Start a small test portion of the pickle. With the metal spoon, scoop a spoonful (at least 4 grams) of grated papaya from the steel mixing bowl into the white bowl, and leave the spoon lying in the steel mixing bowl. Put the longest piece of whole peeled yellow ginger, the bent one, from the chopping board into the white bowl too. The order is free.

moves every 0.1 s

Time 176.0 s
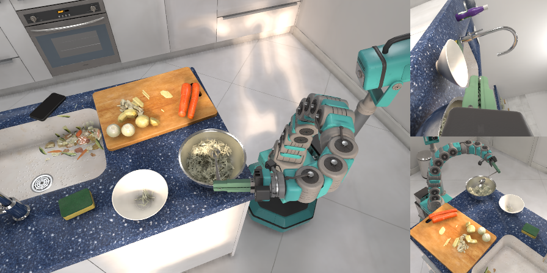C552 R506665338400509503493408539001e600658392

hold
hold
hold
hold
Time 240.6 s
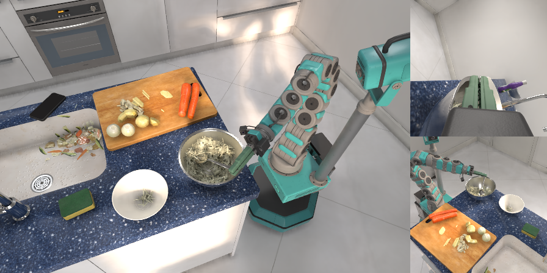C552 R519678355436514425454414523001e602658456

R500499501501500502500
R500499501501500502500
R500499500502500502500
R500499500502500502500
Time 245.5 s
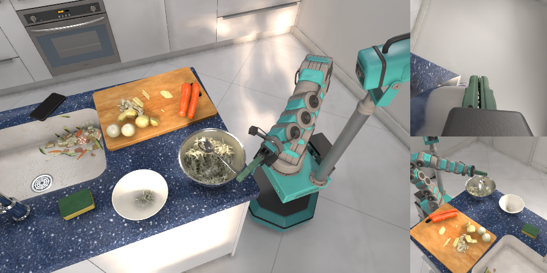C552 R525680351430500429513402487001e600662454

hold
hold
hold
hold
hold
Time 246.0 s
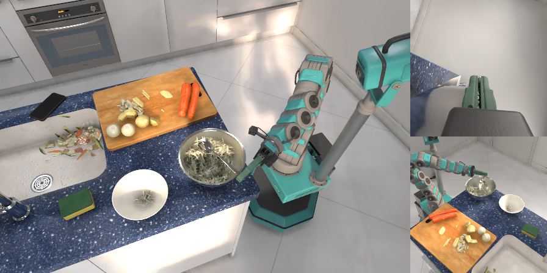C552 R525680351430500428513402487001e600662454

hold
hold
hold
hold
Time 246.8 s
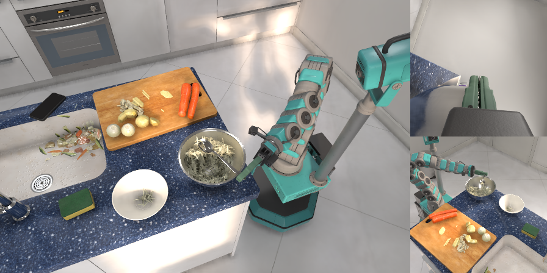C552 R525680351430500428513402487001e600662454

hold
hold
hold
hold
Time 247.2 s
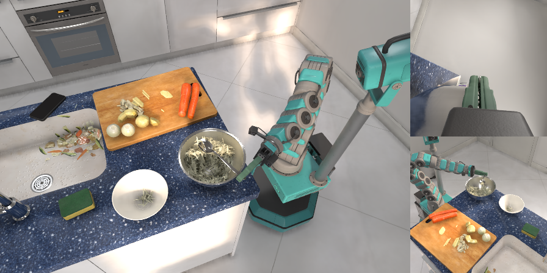C552 R525680351430500429513402487001e600662454

hold
hold
hold
hold
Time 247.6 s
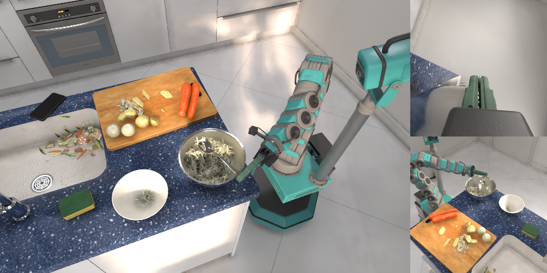C552 R525680351430500428513402487001e600662454

hold
R499497499498502498500
R498493496495504495500
R497487492491507492500
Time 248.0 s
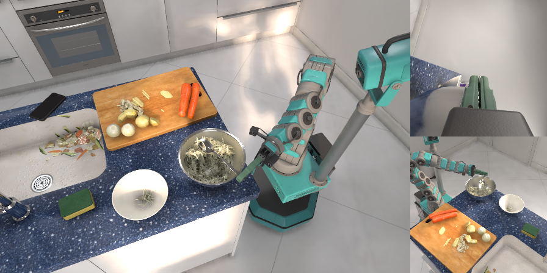C552 R524678350428501430509401490001e603661451

R496482490487511489500
R498478488484512488500e534495458
R499478486484511488500e508493472
R497480487484512487500e484489483
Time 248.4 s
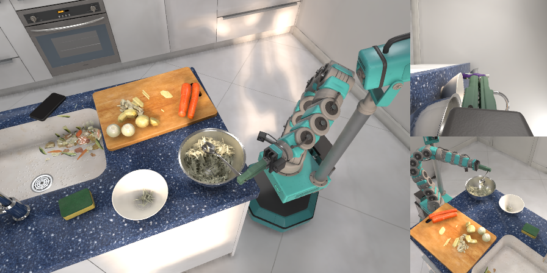C552 R524670344418501443491401511001e613658435

R493481488481514486500e479488477
R489480486479517486500
R483480489477519487500
R479484492477519489500
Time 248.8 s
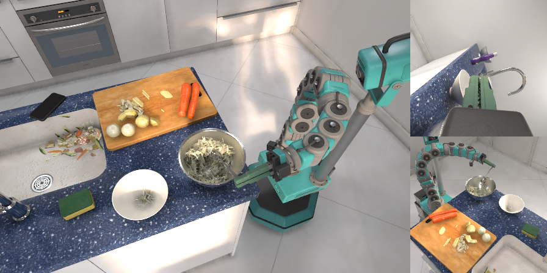C552 R519661338408507463476413543001e605653422

R476485495478519492500
R475487498479518494500
R478492501482515496500
R483496504486511498500
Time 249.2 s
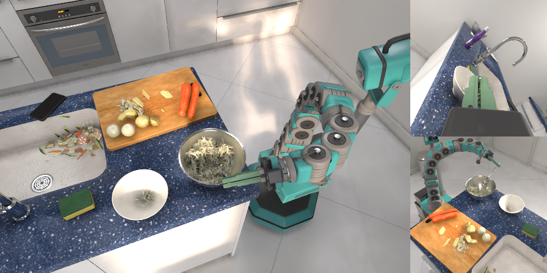C552 R510656336402511484481433571001e601653404

R488500504489507499500
R492500505491504500500
R494501506493503500500
R495502505494502500500
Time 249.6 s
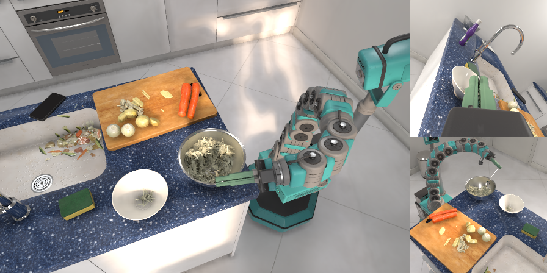C552 R507657337401511490486444581001e599654401

R496503504494502499500
R497504505494502499500
R497507505495501499500
R498510505497501499500e497502502
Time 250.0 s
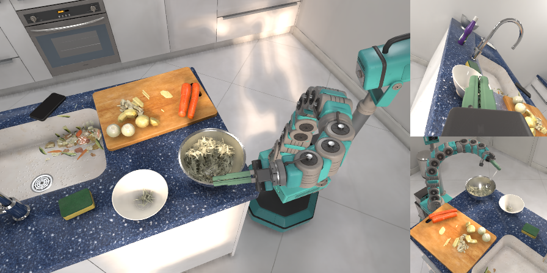C552 R505659338401511491487451586001e599654401

R499513506498501500500e498503503
R499515506
R499514506
R500512505502500499500
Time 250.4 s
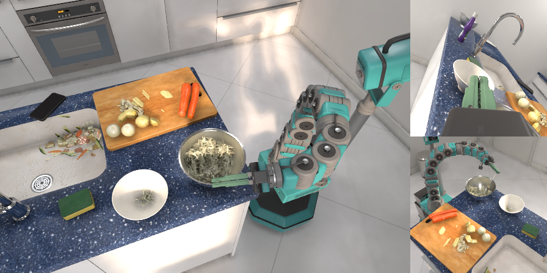C552 R505666341401510492488453587001e599655402

R500511505504500499500
R499510504506500500500
R499509504506500500500
R500508505506500500500
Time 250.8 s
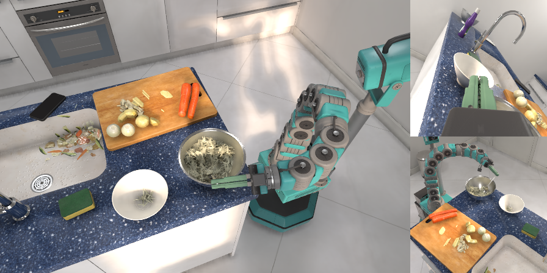C552 R504670342401511493488446583001e599656403

R500506505506500500500
R499506505506500501500
R499506504506500501500
R500506504506500500500
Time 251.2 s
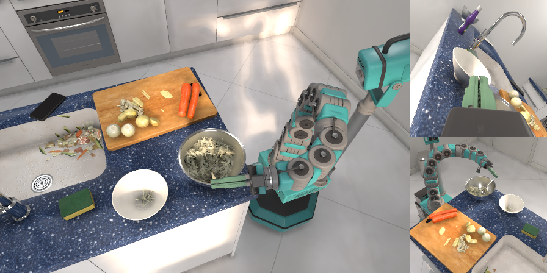C552 R504673344401510493489438578001e600657403

R500505504505500500500
R500504503504500500500
hold
hold
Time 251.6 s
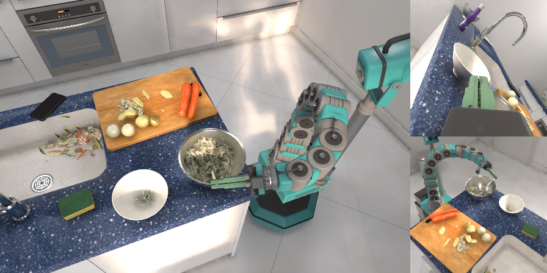C552 R504675345401510494488434574001e600658403

hold
hold
hold
hold
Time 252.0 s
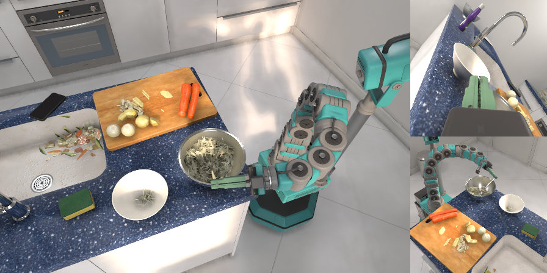C552 R504675345401510494488434574001e600658403

hold
hold
R500500501502500500500
R500501501503500501500
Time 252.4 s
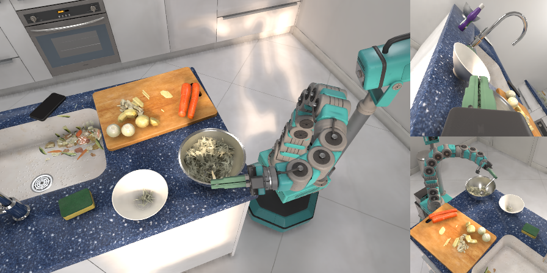C552 R504675345401510494489433573001e600658403

R500500501503500501500
R500500500504500500500
R500500500504500500500
R500500500503500500500
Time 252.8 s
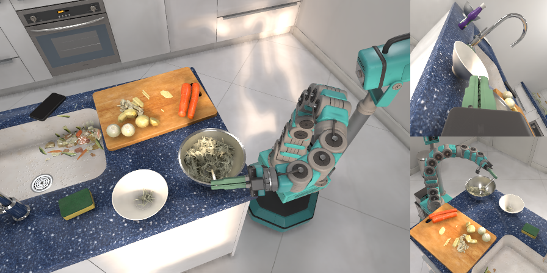C552 R504676344401510495489429570001e600658402

R500499500503500500500
R501499499503500501500
R501500499504500501500
R500500499504500500500
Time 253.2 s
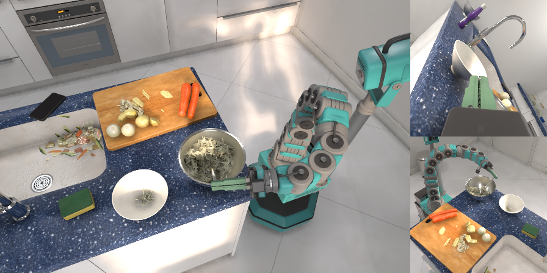C552 R505676344401509496490425566001e601658401

R500499500503500500500
R500499500503500501500
R500499499503500501500
R500500499504500500500
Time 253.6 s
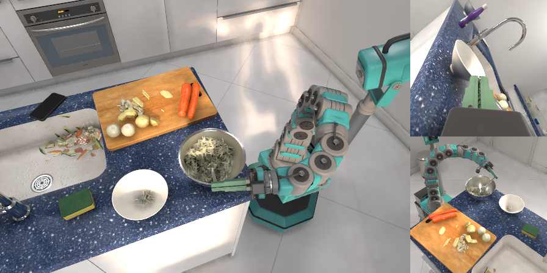C552 R504676343400509496491422562001e601659400

R500500499504500500500
R500499500504500501500
R500500500505500501500
R501500500505500501500
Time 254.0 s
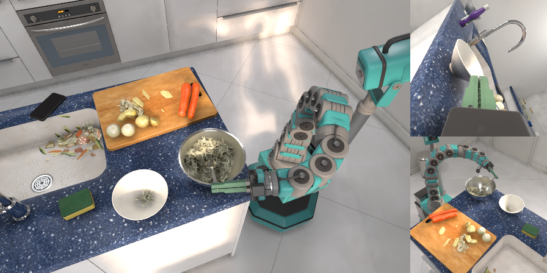C552 R504676342400509497491418557001e601659399

R501500499505500500500e497501499
R500500499506500500500
R499501500506500501500
R500501500507500502500
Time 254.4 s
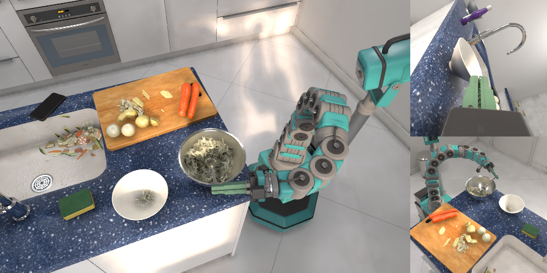C552 R505677341400508497492414550001e600660398

R501502500509500501500
R500502500510500501500
R500503501511500501500
R500503502513500501500
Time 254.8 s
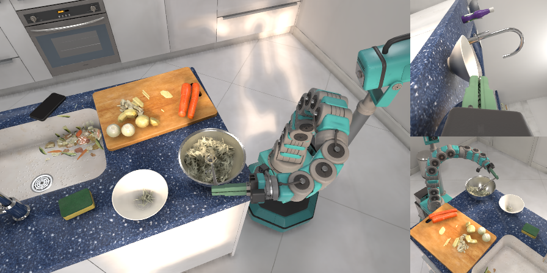C552 R505678341400507498493407536001e600661396

R500502503516500502500
R500502504518500502500
R499502505520500502500
R499500507521500502500e499501500
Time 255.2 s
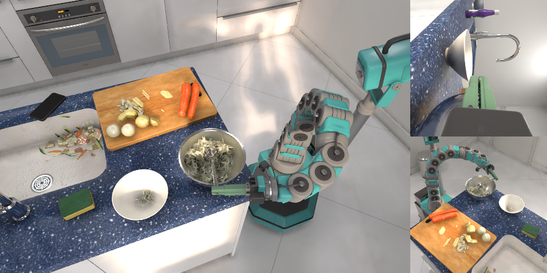C552 R505679342400504499496401510001e601662396

R500500507520501502500e499501501
R500500506517500502500
R500500504513500502500
R500500503508500501500
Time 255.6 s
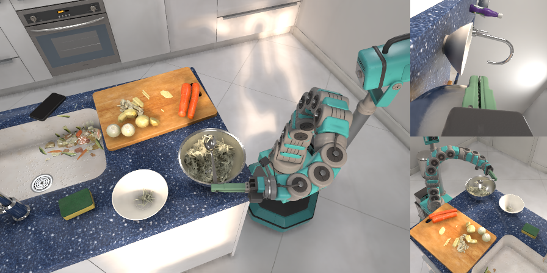C552 R504680344400501500499401484001e601662397

R500500502
hold
hold
hold
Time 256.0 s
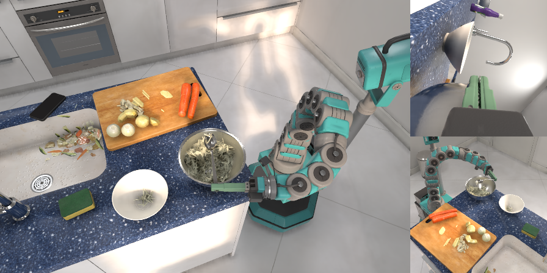C552 R504680345400501500499402481001e601662397

hold
hold
hold
hold
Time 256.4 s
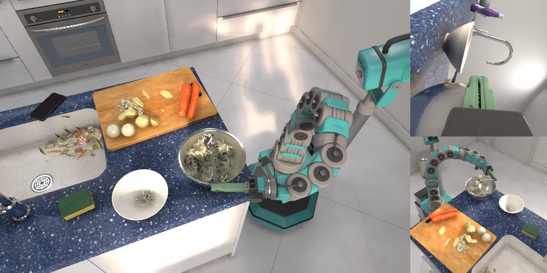C552 R504680345400501500499402481001e601662397

hold
R500499501501500500500
hold
hold
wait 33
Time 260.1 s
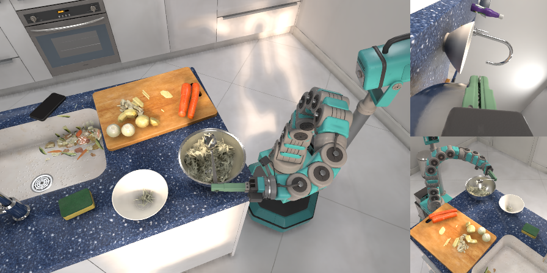C552 R504680345400501500499402481001e601662397

R499497501496501500500
R499495500492501500500
R499492498486502500500
R499488498479503500500
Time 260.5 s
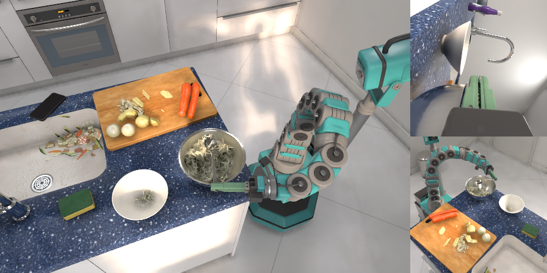C552 R504678344400501502499400493001e601662396

R499485497473503499500
R499484496470503499500e494495494
R498484496469504499500
R498483497469504499500
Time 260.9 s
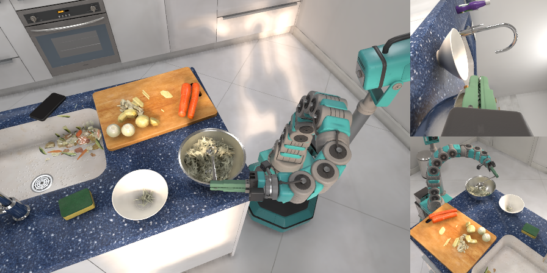C552 R503671342400506506497407536001e599660393

R499483496469504499500
R499483497470504500500
R499490498475503500500
R499495500480502500500
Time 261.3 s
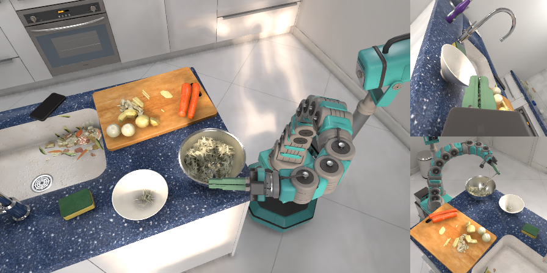C552 R503666341401511508498431572001e598658390

R500504503487501500500
R500511505494501500500
R500514507499501500500
R500514507502500500500e498503504
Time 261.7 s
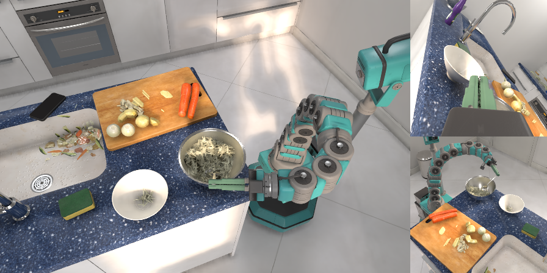C552 R503670342401512509500441580001e598658391

R500512508504500500500
R501510508505500500500
R501507507505500500500
R500506507505500499500
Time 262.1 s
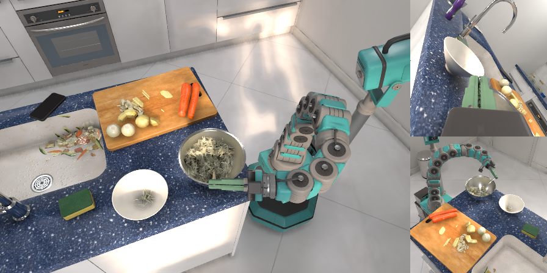C552 R503674345401511509500435576001e598659393

R500506507505500499500
R500506507505500499500
R501504507505500499500
R500503508504501499500
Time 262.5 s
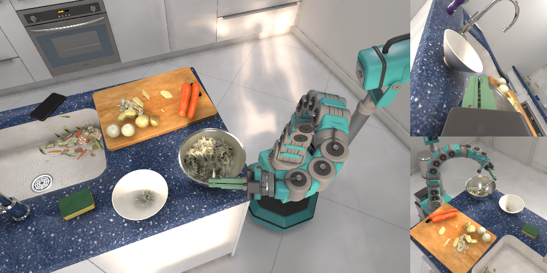C552 R503677348401511510499430571001e598659395

R500502508503500500500
R500501507503499500500
R501500506503499499500
R501500505503500498500
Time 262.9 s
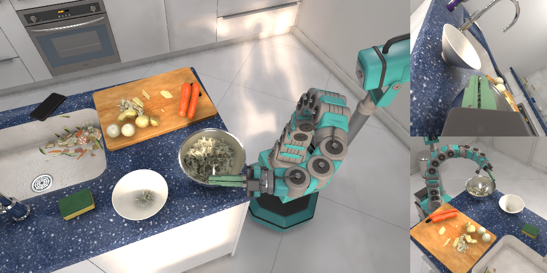C552 R503678350401511510498426568001e599659397

R500499505503499498500
R500499504503499498500
R501499504503499498500
R501500503503499498500
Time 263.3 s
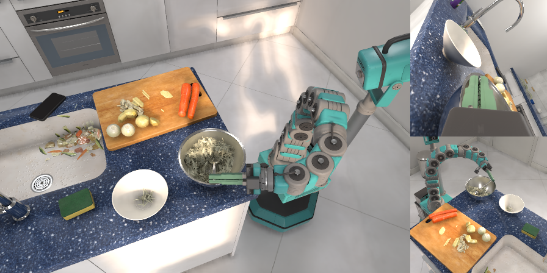C552 R503678351401514509495424564001e598658400

R501499504503499498500
R500499503503499498500
hold
hold
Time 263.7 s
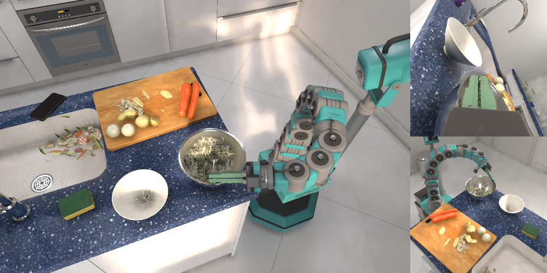C552 R503678352402516508492422562001e598657401

hold
R501499502502499499500
R501499502503499499500
R500499502503499499500
